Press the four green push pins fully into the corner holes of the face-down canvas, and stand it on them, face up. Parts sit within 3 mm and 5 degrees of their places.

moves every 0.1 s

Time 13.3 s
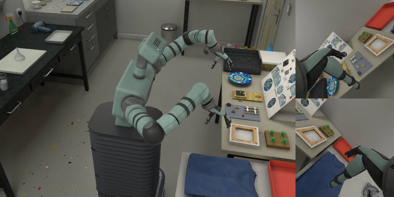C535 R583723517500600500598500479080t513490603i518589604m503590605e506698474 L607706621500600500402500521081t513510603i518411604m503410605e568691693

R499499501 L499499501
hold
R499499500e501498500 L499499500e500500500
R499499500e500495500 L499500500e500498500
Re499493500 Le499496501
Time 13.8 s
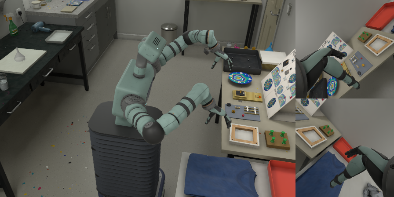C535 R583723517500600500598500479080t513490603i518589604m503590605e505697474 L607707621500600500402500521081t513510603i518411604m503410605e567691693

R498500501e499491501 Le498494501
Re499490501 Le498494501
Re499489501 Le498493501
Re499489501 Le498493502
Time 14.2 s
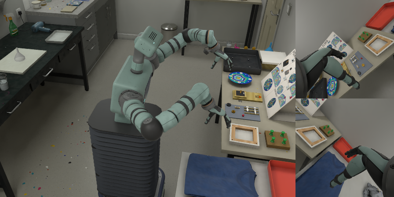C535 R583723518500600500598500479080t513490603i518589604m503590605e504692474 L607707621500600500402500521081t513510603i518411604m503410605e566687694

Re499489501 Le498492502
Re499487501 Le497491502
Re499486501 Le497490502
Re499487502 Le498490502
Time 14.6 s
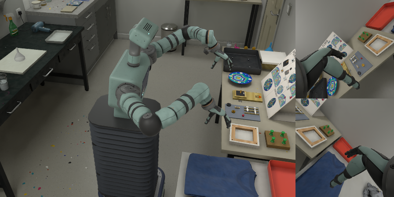C535 R583723517500600500598500479080t513490603i518589604m503590605e502686475 L607707621500600500402500521081t513510603i518411604m503410605e564682696

Re500489502 L499499501e498491501
R500499500e500491501 Le498494500
R499497500e500492501 Le499495500
Re500494501 L499497500e500495500
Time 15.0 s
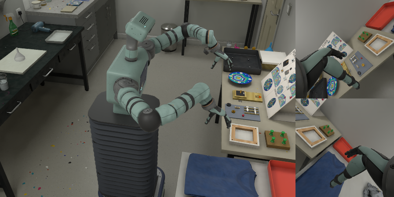C535 R583723517500600500598500479080t513490603i518589604m503590605e502681475 L607707621500600500402500521081t513510603i518411604m503410605e563679696

Re501496501 Le500497499
R499498501
hold
hold
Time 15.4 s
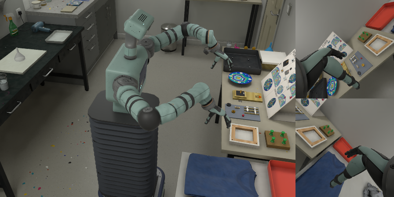C535 R583723518500600500598500479080t513490603i518589604m503590605e502680475 L607707621500600500402500521081t513510603i518411604m503410605e563678696

hold
hold
hold
B504501500
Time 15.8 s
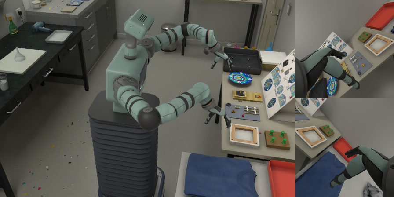C535 R583723518500600500598500479080t513490603i518589604m503590605e502680475 L607706621500600500402500521081t513510603i518411604m503410605e563678696

B513504500
B525508500
B537511500
B546514501
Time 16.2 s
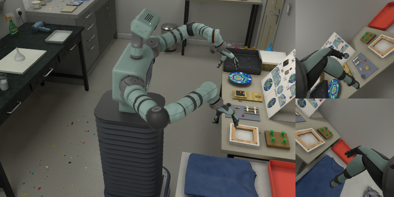C535 R595722519500600500598500479080t513490603i518589604m503590605e513680476 L619706622500600500402500521081t513510603i518411604m503410605e574678697

B552516501
B555517500
B555517500
B551516501
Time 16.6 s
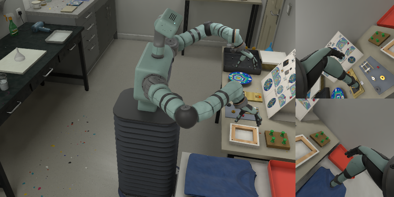C535 R620723521499600500598501479080t513490603i518589604m503590605e537680478 L643707624499600500402499521081t513510603i518411604m503410605e598678700

B545514501
B536511500
B526508500
B513504500
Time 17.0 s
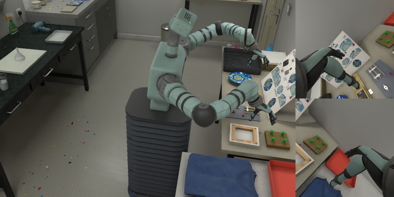C535 R638723523499600500598501479080t513490603i518589604m503590605e554680480 L662707626499600500402499520081t513510603i518411604m503410605e615678702

hold
hold
hold
hold
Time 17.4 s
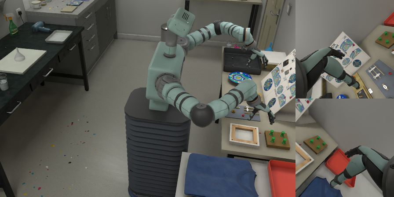C535 R635722523500600500598500479080t513490603i518589604m503590605e555680480 L659706626500600500402500521081t513510603i518411604m503410605e616677702

hold
hold
hold
hold
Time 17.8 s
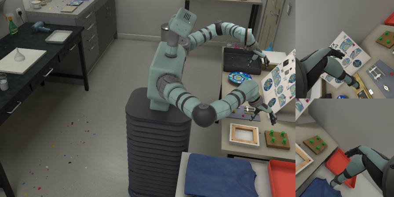C535 R638723523499600500598501479080t513490603i518589604m503590605e556680480 L661707626499600500402499521081t513510603i518411604m503410605e616678701

hold
hold
R500499501501500500500
R500501505503501500500
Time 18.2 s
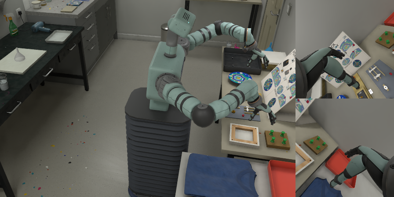C535 R637723523500600501598500479080t513490603i518589604m503590605e555680480 L660706626500600500402500521081t513510603i518411604m503410605e616678701

R499502510507503501500
R498502516513504502500e503500502
R496502523519506503500e502499501
R496501529524509504500e502501501
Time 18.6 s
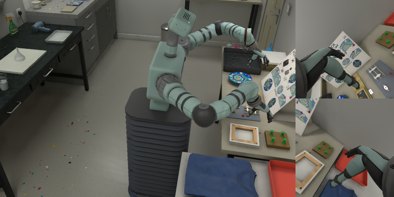C535 R636724530498598520596507474080t513490603i518589604m503590605e556680480 L661706626500600500402500521081t513510603i518411604m503410605e616678701

R496501535529512506500e504504502
R496499539534515509500e506506501
R496494541539518512500e505505501
R496488542543521516500e504504501
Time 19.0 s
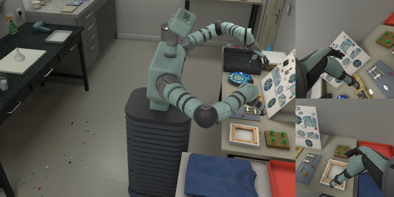C535 R635723551497569572583542463080t513490603i518589604m503590605e558682481 L661706626500600500402500521081t513510603i518411604m503410605e616678701

R498482542546524521500e505504501
R502477538550528526500e506504502
R507474532552531532500e507508502
R512472524554532537500e506506502
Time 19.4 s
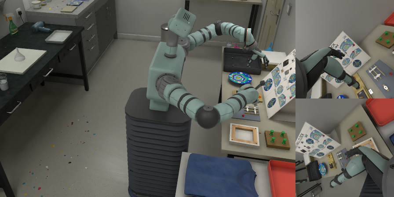C535 R638711568522503598540591488080t513490603i518589604m503590605e560684482 L660707626500600500402500521081t513510603i518411604m503410605e616678701

R517474516556533542500e506506502
R522477506556534546500e506507502
R525484496557535550500e506509502
R527490488559535551500e506509502
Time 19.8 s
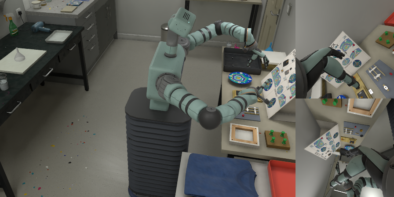C535 R649702568573469561491584553080t513490603i518589604m503590605e563686483 L660706626500600500402500521081t513510603i518411604m503410605e616678701

R528497480561535551500e505506502
R527504473560536548500e505505502
R522508468557537544500e504504502
R515515466553537541500e502501501
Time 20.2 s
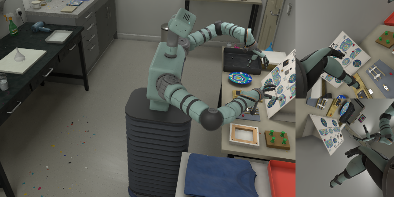C535 R663706552598519490512490599080t513490603i518589604m503590605e565688483 L661706626500600500402500521081t513510603i518411604m503410605e616678701

R508515466549536536500e501497501
R500519468543536532500
R494521472538536529500
R489521476533534527500
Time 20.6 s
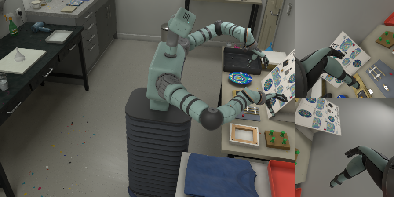C535 R662716539569568475566457562080t513490603i518589604m503590605e565687484 L660706626500600500402500521081t513510603i518411604m503410605e616678701

R484521480528532524500
R480519484523529521500
R478517488519526519500
R479513491515523517500
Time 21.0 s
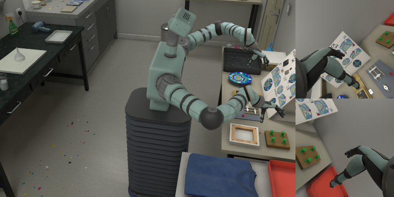C535 R652727531528595485596473505080t513490603i518589604m503590605e565687484 L660706626500600500402500521081t513510603i518411604m503410605e616678701

R481510494512519514500
R484508495509515512500
R487505497506511509500
R490502499503508506500
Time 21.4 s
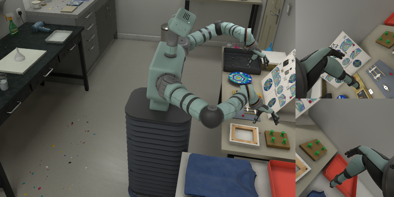C535 R645731530510599493598489482080t513490603i518589604m503590605e565685484 L661706626500600500402500521081t513510603i518411604m503410605e616678701

R494500499501504503500
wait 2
R499499501500500500500
hold
R500499501t500503501i500497501m500497500
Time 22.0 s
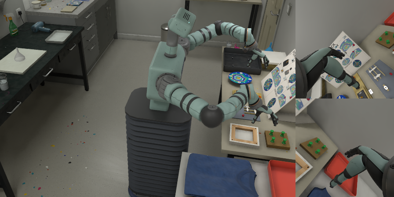C535 R644731530508600494598491480080t513490603i518589604m503590605e565684484 L661706626500600500402500521081t513510603i518411604m503410605e616678701

R503502504t500509501i500491501m500491500
R508508510500501500500t500512501i500489501m500488500
R515516517t500512500i500488500m500488500
R522522524500500500500t500511500i500490500m500488500
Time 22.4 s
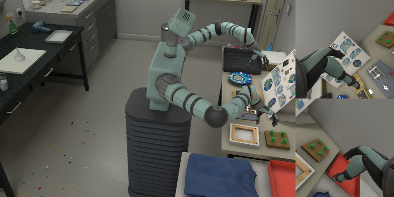C535 R650737535507600494597492479060t513503605i518575606m503576605e571687487 L660706626500600500402500521081t513510603i518411604m503410605e616678701

R526526529t500511500i500489500m500488500
R528528531t500513500i500489500m500488500
R528529531t500511500i500489500m500489500
R528530531t500505499i500497499m500498499
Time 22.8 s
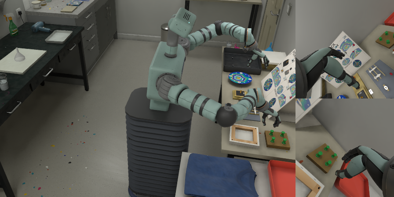C535 R663750548506600494597492479033t513516605i518562606m503562605e585697499 L661706626500600500402500521081t513510603i518411604m503410605e616678701

R528530531t501515497i500491498m500495499
R526529529t500502500i500498500m500498500
R521526523t500506499i500494499m500496500
R515523517t501516495i500488497m500492498
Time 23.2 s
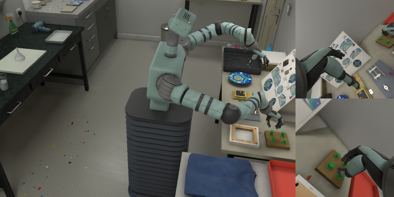C535 R674763560506600494597492479021t513524603i518556604m504559605e594707515 L661706626500600500402500521081t513510603i518411604m503410605e616678701

R508516509t500497501i500502501m500500501
R502508503m500502501
R499503500i500508502m500504501
hold
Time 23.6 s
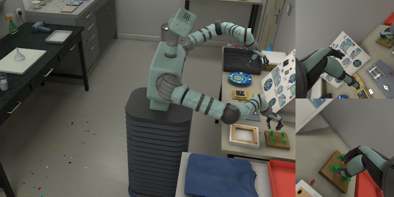C535 R676767561507600494597492479025t513521604i518559606m503559605e595710519 L661706626500600500402500521081t513510603i518411604m503410605e616678701

hold
Rt500499500
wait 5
R498497500
hold
hold
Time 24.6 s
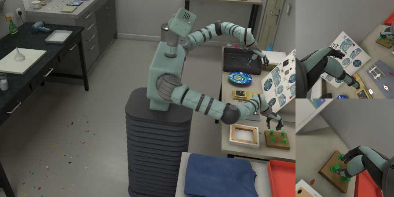C535 R676767561507600494597492479027t513520605i518560606m503560605e595710519 L661706626500600500402500521081t513510603i518411604m503410605e616678701

hold
R499501499
R499506498
R498512499
R498516499t500503500i500496500m500497500
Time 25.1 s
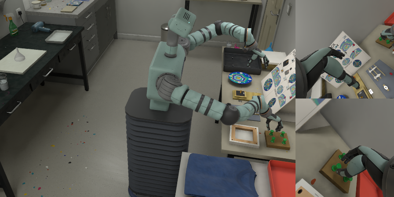C535 R676770561507600494597492479027t513520605i518560606m503560605e595712519 L661706626500600500402500521081t513510603i518411604m503410605e616678701

R499513499t500505500i500494500m500495500
R499508500t500505500i500494500
R499503500t500505500i500494500m500495500
Rt500504500i500494500m500495500
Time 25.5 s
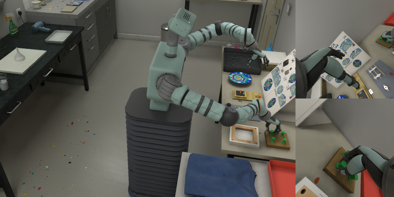C535 R676775561507600494597492479018t513524605i518554606m503555605e595714520 L661706626500600500402500521081t513510603i518411604m503410605e616678701

Rt500504500i500494500m500495500
Rt500505500i500493500m500495500
Rt499500500i500499499m500495500
R498497500i500499499m500495500
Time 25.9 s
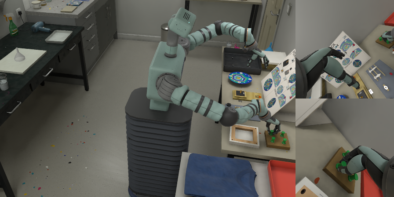C535 R676775561507600494597492479009t513527605i518549607m504548605e595714520 L661706626500600500402500521081t513510603i518411604m503410605e616678701

R498492500t500500499m500495500
R499485499t501503499i500498499m500499500
R498476498t501508498i499495499m500500499
R494471497t501509498m500500499e500483491
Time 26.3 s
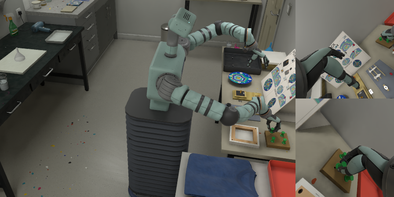C535 R676771561507600494597491479008t512526605i518549605m503545606e595712518 L661706626500600500402500521081t513510603i518411604m503410605e616678701

R486476491t500507499
R477486485i500495498
R467493478i500494498m500498499
R459498473t501507498
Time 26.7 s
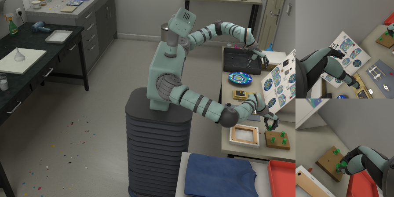C535 R666762555508600494597491479007t512527605i518548606m503546605e589707507 L661706626500600500402500521081t513510603i518411604m503410605e616678701

R459502472t502508498
R463506475
R473512482
R484516490
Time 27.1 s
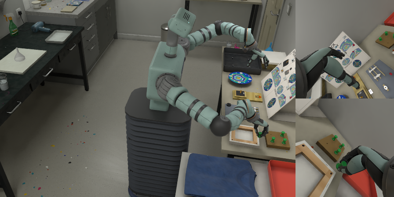C535 R652765545508599494597491479007t512528605i518549606m503546605e579707495 L660706626500600500402500521081t513510603i518411604m503410605e616678701

R493512496t501506498
R497506499t501505498i500495498
Rm500499499
R499500500
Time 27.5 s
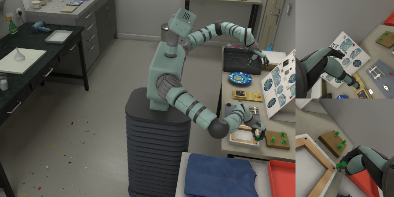C535 R649769543507600494597491479007t512527604i518548605m503546605e577709494 L661706626500600500402500521081t513510603i518411604m503410605e616678701

Ri499496499
hold
hold
hold
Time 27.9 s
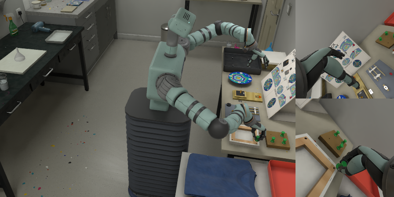C535 R649770543507600494597492479007t512527604i518548606m503546605e577709494 L661706626500600500402500521081t513510603i518411604m503410605e616678701

hold
hold
R499499501
hold
R499502501
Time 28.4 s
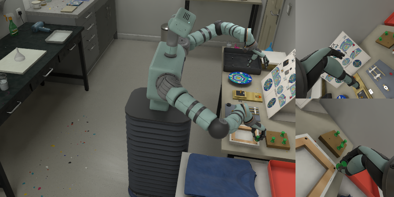C535 R649770543507600494597492479007t512527604i518548606m503546605e577709494 L661706626500600500402500521081t513510603i518411604m503410605e616678701

R499505501e502501502
R499506500
R499507500
R499508500
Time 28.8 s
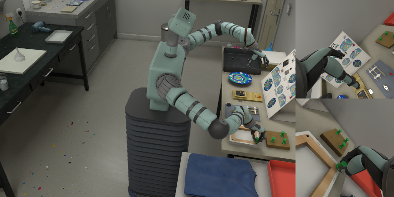C535 R649774544507600494597492479007t512527604i518548606m503546605e578711495 L661706626500600500402500521081t513510603i518411604m503410605e616678701

R499507500
R499506500
R499506500t502506499i500494498m500499500
Rt502507499
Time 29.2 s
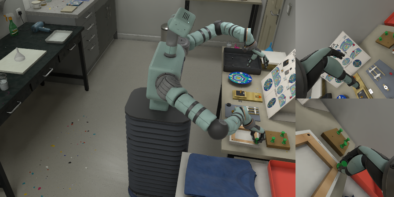C535 R649775544508600494597491479007t512528604i518548606m503546604e578712495 L660706626500600500402500521081t513510603i518411604m503410605e616678701

hold
Ri499494498
hold
hold
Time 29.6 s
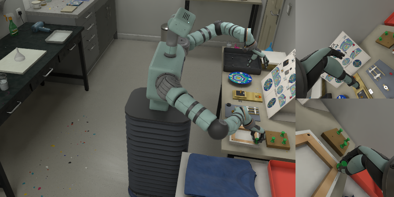C535 R649775544508600494597491479006t512528605i518548606m503545604e578712495 L660706626500600500402500521081t513510603i518411604m503410605e616678701

R499501499
R499498499t501506498i500495498
R499497499t500502500i500498500
R499497499t500499500i500501500m500500499
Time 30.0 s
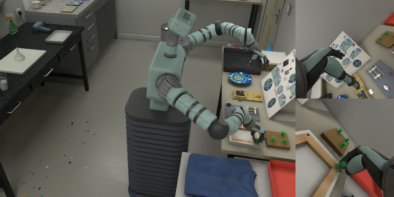C535 R649775544507600494597492479008t512527605i518549606m503546605e578712495 L661706626500600500402500521081t513510603i518411604m503410605e616678701

R498497500t500499500i500501500m500501500
Rt500498500i500502500m500502500
Rt500498500i500503500m500503500
Rt501495500i500507500m500507500
